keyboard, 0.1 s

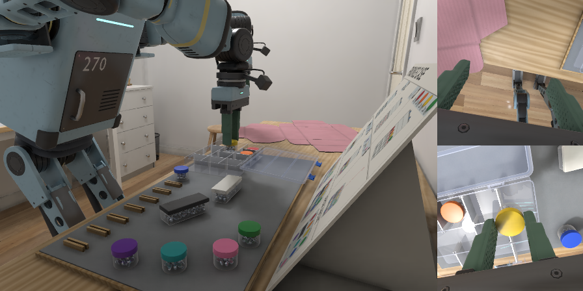R 28 169 694, -1 100 0, -43 0 -90, 32. L 75 96 1018, 5 100 -2, -44 0 -90, 90. Base. Camera 265, 0 26 97, 100 0 0

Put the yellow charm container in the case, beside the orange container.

R> d4 f5 w6 x10
